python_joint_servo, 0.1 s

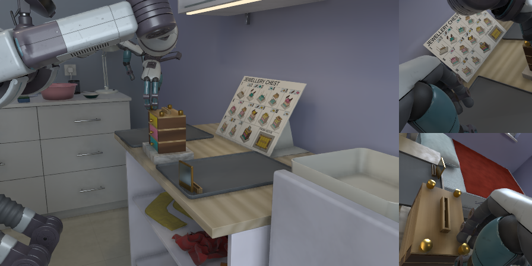R joints 144 -1 -101 95 120 -115 -164, 557 141 183, -5 -3 -100, -23 -97 4, 22, tips 21 37 153, 34 78 155, 9 79 155. L joints 148 102 -86 137 90 -74 24, 501 412 270, 5 -1 -100, -97 23 -5, 28, tips 22 -34 153, 34 -83 155, 9 -82 154. Torso joints 293. Base. Camera 529 -1208 388, 15 96 -23, 99 -15 0
right.servo_j([2.507, -0.011, -1.757, 1.651, 2.098, -2.014, -2.863])
right.gripper.move(0.022)
right.move_thumb(0.021, 0.037, 0.153)
right.move_index(0.034, 0.078, 0.155)
right.move_middle(0.009, 0.079, 0.155)
left.servo_j([2.586, 1.774, -1.500, 2.389, 1.576, -1.295, 0.420])
left.gripper.move(0.028)
left.move_thumb(0.022, -0.034, 0.153)
left.move_index(0.034, -0.083, 0.155)
left.move_middle(0.009, -0.082, 0.154)
torso.move(0.293)
base.move(0.000, 0.000, 0.000)

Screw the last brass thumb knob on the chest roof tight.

right.servo_j([2.506, -0.011, -1.757, 1.649, 2.102, -2.014, -2.856])
right.gripper.move(0.011)
right.move_thumb(0.021, 0.043, 0.153)
right.move_index(0.034, 0.072, 0.155)
right.move_middle(0.009, 0.074, 0.155)
